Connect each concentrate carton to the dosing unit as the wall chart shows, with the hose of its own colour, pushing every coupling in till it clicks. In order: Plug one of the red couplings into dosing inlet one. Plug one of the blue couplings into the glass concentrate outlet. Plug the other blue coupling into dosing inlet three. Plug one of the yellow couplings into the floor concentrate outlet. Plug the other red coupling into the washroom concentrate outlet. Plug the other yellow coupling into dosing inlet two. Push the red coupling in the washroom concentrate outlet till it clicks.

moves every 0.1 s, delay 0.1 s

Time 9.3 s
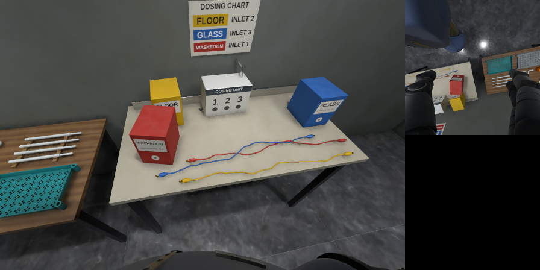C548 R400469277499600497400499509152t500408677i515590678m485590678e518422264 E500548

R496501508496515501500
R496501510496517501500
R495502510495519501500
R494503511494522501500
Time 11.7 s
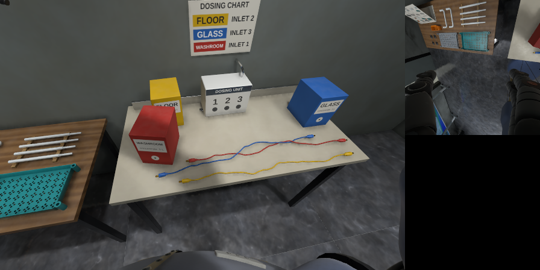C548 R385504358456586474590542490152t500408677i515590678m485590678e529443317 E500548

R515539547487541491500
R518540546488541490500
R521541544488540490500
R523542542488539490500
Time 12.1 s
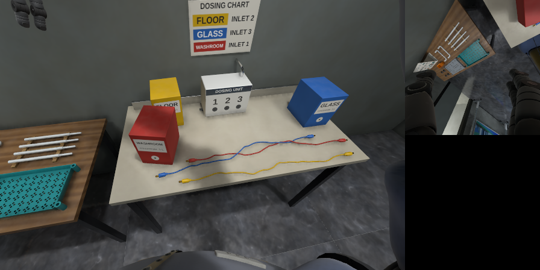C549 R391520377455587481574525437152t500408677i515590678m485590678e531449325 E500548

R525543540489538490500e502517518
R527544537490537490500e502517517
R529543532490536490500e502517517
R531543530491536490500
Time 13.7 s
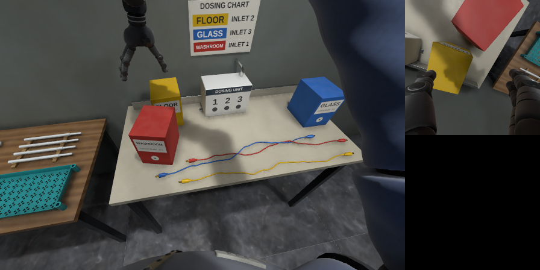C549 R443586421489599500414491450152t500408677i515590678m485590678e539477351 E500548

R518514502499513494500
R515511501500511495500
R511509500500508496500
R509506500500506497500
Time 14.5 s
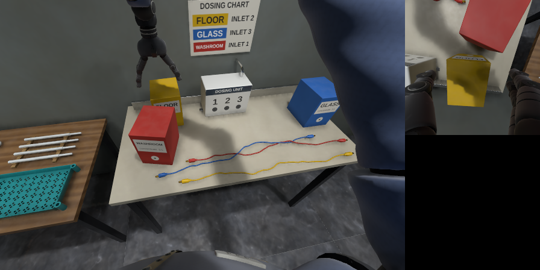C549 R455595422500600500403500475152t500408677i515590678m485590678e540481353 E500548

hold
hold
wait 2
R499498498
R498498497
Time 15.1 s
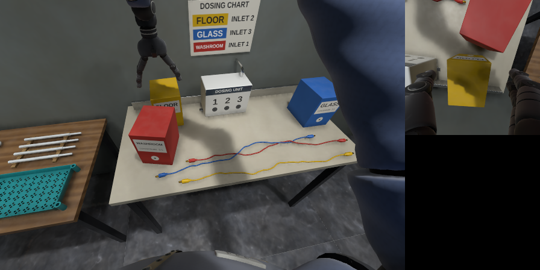C549 R455595422500600500403500475152t500408677i515590678m485590678e539482353 E500548

hold
hold
hold
R497504509
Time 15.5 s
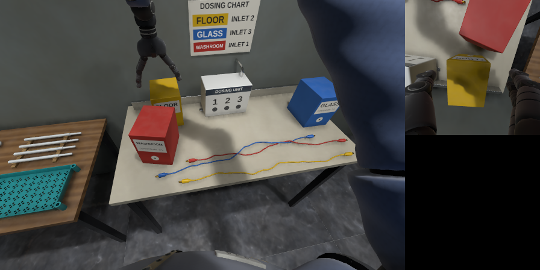C549 R455595422500600500403500475152t500408677i515590678m485590678e539481353 E500548

R494509521
R491512530
R490510534
R490511531e470533507
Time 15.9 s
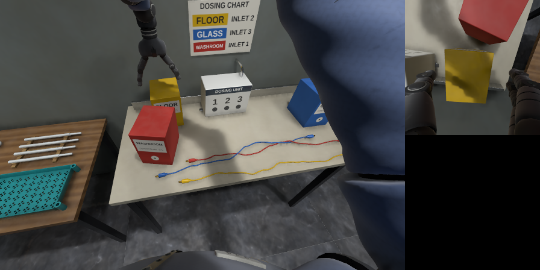C549 R452599432500600499403500475152t500408677i515590678m485590678e532487355 E500548

R492513525e476535508
R496517515e485528507
R498517505501500500500e493518505
R500510500
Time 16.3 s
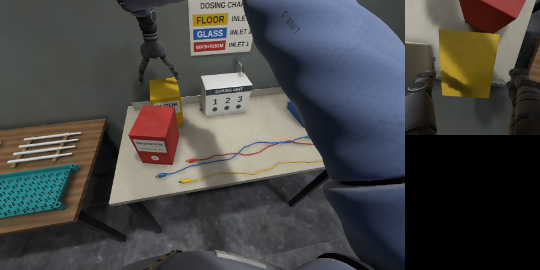C549 R450607442500600499403500475152t500408677i515590678m485590678e522500358 E500548

hold
hold
hold
R505503498
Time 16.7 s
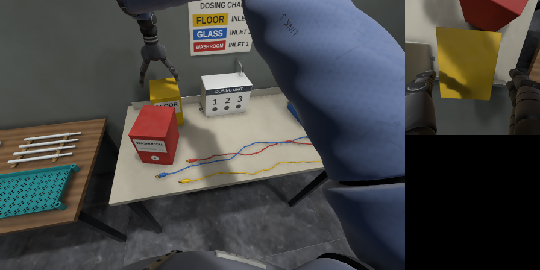C549 R450608442500600500403500475152t500408677i515590678m485590678e523500358 E500548

R510507497
R511510497
R507512497
R503515497
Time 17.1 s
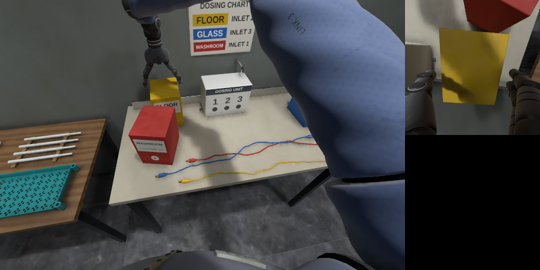C549 R454612441500600500403500475152t500408677i515590678m485590678e527501360 E500548

R501516498
R500514499
R499510499
R499504499
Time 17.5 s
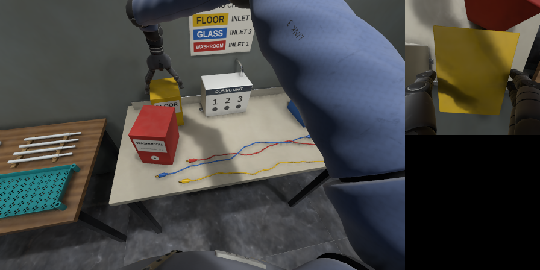C549 R454618441500600500403500475152t500408677i515590678m485590678e528504361 E500548

hold
R500499498
hold
Rt500504500i500496500m500496500
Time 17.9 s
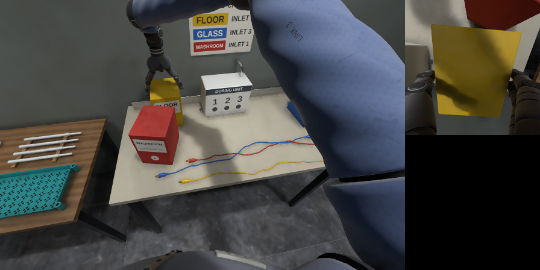C549 R454619441500600500403500475152t500408677i515590678m485590678e529505362 E500548

Rt500505500i500495500m500495500
hold
Rt500504500i500501500m500496500
Rt500504500m500496500
Rt500499500i500499500m500501500
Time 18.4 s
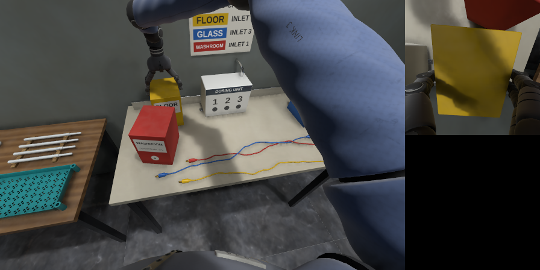C549 R454619441500600500403500475150t500414677i515587678m485585678e528505362 E500548

Rt500510504i500489503m500491503
Rt500523506i500479505m500481505
Rt500534506i500474505m500473505
hold
Rm500474505
Ri500475505
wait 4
R500498499
R500495499
R500492499
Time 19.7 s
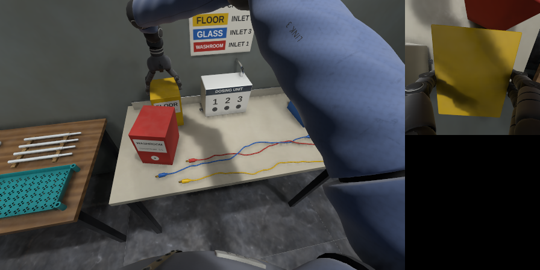C549 R454619441500600500403500475144t500416678i515584679m485583679e528505362 E500548

R501492498500498501500
R503491498500496501500
R506491497500493500500
R508491496500491501500
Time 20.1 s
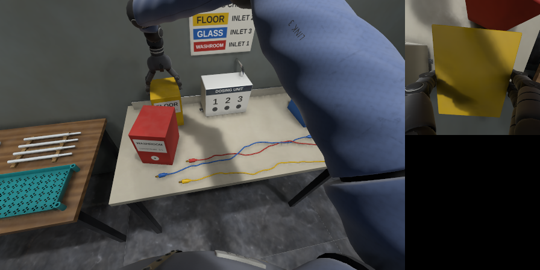C549 R455619441500600500403500474144t500417678i515584679m485583679e529504361 E500548

R510491495500489501500e512503504
R512491495500487501500e512501503
R513492495500486501500e510496501
R514492496500486501500
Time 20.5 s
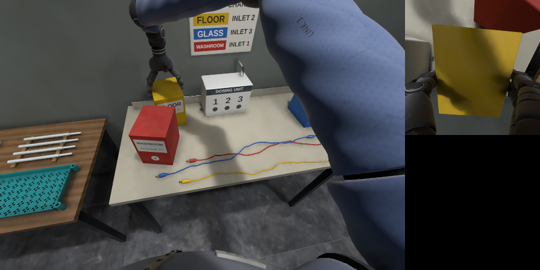C549 R458619439500600500407500463144t500417678i515585679m485584679e534504362 E500548

R513492496500486501500
R513492496500487501500
R512492497499488501500
R510492497499489500500
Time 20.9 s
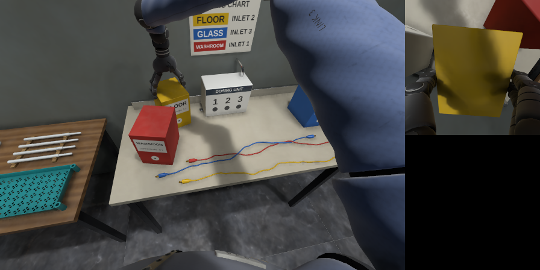C549 R462619438500600501415501447145t500417678i515585679m485584679e540500362 E500548

R508492497500492501500
R506492498500494501500
R506492499
hold
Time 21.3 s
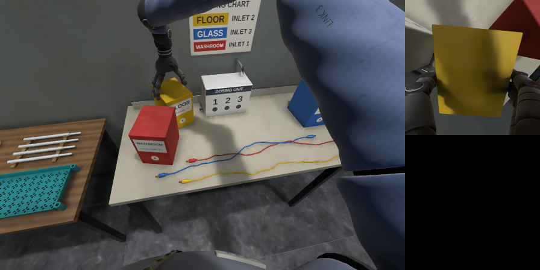C549 R464619437500600501420501440145t500417678i515585679m485584679e541499362 E500548

R503492499500497501500
hold
hold
R502494498t500524504i500480504m500480504
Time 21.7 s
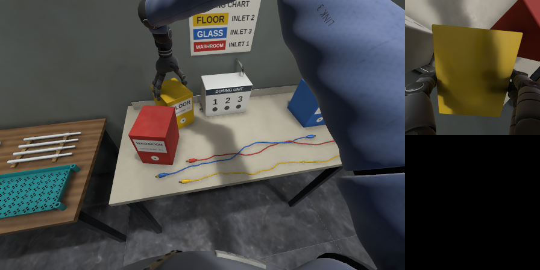C549 R464619437500600501420501439145t500417678i515585679m485584679e542499362 E500548

R501496497t500508502i500493502m500493502
R500496497t500499500i500501500m500501500
Rt500498500i500502500m500502500
R501496498499498500500t500498500i500503500m500503500
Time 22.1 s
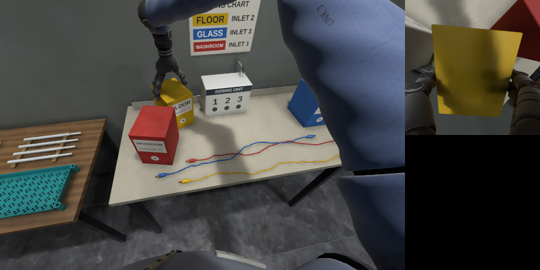C549 R464619437500600501421500439150t500414677i515587678m485586678e541499362 E500548

R500496498t500498501m500503501
R499493499t500498501i500501501
R499488499
R500481499t500498500
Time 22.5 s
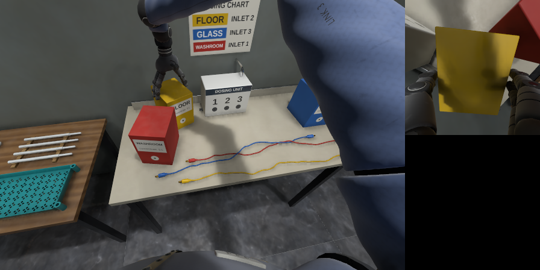C549 R464617437500600500422500438152t500412678i515589678m485589679e541498362 E500548

R500476499t500498499i500501500m500501499
R499475499t500497498
R499477499t500498499e493490494
R499486499
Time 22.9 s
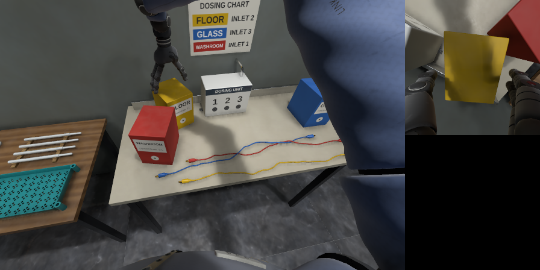C549 R464606437500600500422500438152t500409677i515591679m485590678e540492359 E500548

R499494499
hold
hold
R512501495500502500500t500504500i500496500m500496500
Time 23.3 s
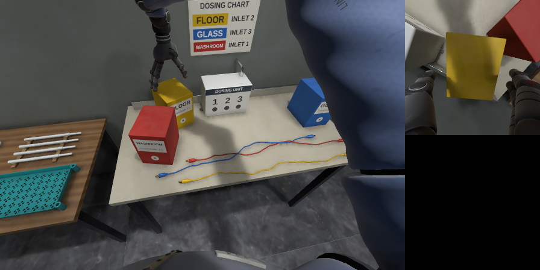C549 R464605437500600500422500438152t500408677i515591679m485590678e540491358 E500548

R526503491500505500500t500512500i500488500m500488500
R538504489500508500500m500488500
R543506487500510500500t500510499i500490499m500489499
R547507485500511500500t500507499i500491499m500489499e549500502
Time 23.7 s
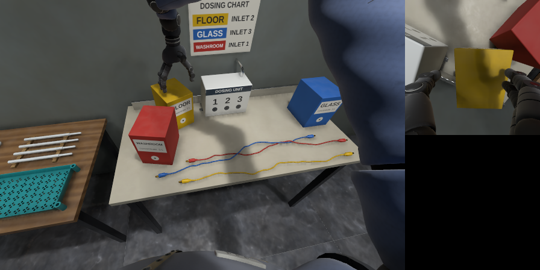C549 R477607434500600500416500445136t500420677i515579679m485578678e552490360 E500548

R548506484500512500500t500506500i500490500m500489500e550500499
R549505484500513500500t500506500i500489500m500488500e550502498
R549507484499514500500t500507500i500489500m500487500e549505497
R549507484499514500500t500507500i500489500m500488500e547505496
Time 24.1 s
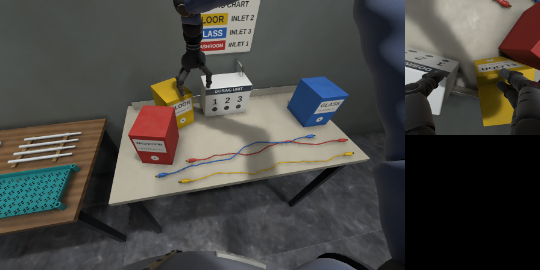C549 R501611427499600501406500465113t500429677i515565678m485563678e581489358 E500548

R550507484499514499500t500508500i500489500m500488500e547507494
R550507484499514499500t500508500i500488500m500488500e546507492
R549508484500514500500t500509500i500489500m500488496e545507490
R548507485500514500500t500509500i500488496m500488491
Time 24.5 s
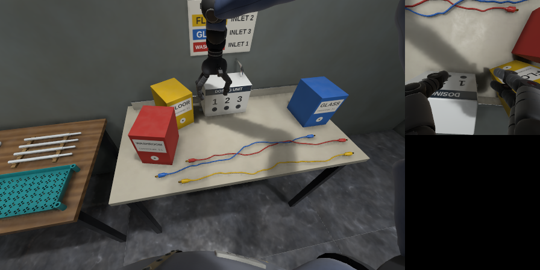C549 R520614421499600501401500483092t500437677i515553678m485550678e598490355 E500548

R548507485499514500500t500509500i500488490m500487483
R549508485499513499500t500509500i500488485m500488486e542509486
R549508485500514499500t500509498i500489486m500496493e540508484
R549508485500514499500t500511491i500497492m500497497e541509482
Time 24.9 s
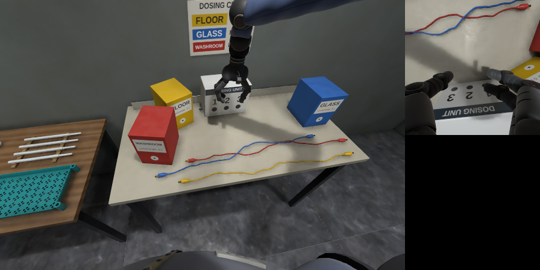C549 R545619414499600501400499507063t500449677i515536664m485533661e623494347 E500548

R549508485500514499500t500512487i500497496e540511482
R549508486500514499500t500512484i500498498e539512481
R549509486500514500500t500510493i500499498m500497499e538512479
R549510486500514500500t500507502i500494498m500493498e537513478
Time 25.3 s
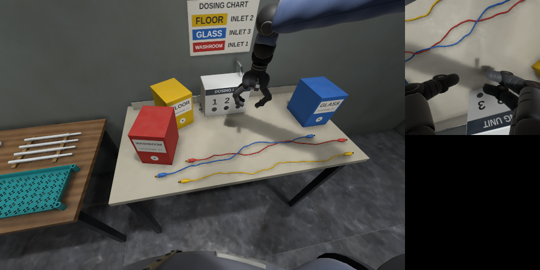C549 R567624408500600502404499528045t500465661i515533660m485532660e641498337 E500548

R549509486500514499500t500497503i500499500m500499500e535513477
R549509487500514499500t500500496m500502501e533514477
R549510487500515499500t500500495i500501501m500503501e533515476
R550510488500515499500t500505496i500495499m500497499e531515476
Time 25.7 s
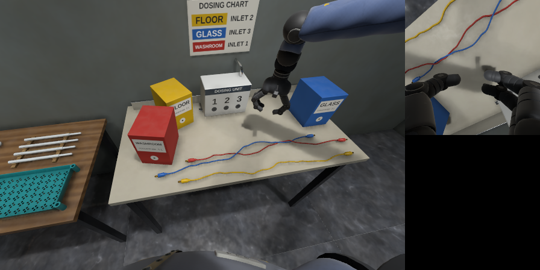C549 R589628403500600502413499549043t500466660i515531660m485531660e656503326 E500548

R550510488500514499500t500501498i500501500m500501500e530515475
R550510488500514500500t500500499e528517475
R549510490500515500500i500503501e526516475
R549510491500515499500e523514476
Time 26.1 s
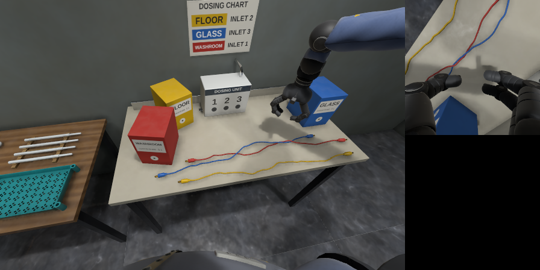C549 R608633399500600502424499565041t500467659i515531659m485531660e667508317 E500548

R550510492500515499500
R550510493500515499500e523525477
R550511494500515499500e522528478
R550512495500515499500
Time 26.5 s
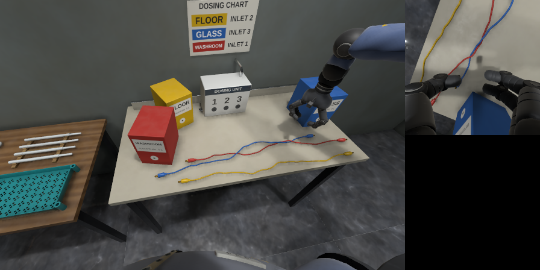C548 R631638396500600501441499581042t500467659i515532660m485531660e677516306 E500548

R550511496500515499500
R550511498500515498500
R550512499500515498500e508513490
R549512500501516499500e507512491
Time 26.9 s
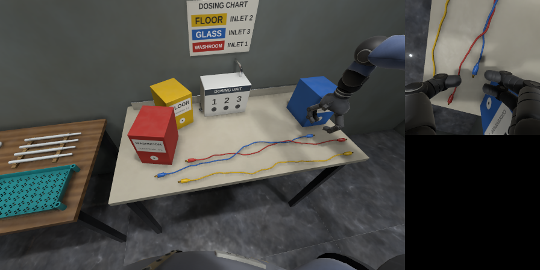C548 R656645395501600500464500593042t500467659i515532660m485531660e685526296 E500548

R550512501501516499500e506511492
R549514502501515499500
R546515502501514499500e504520499
R539516502500512499500e502521503
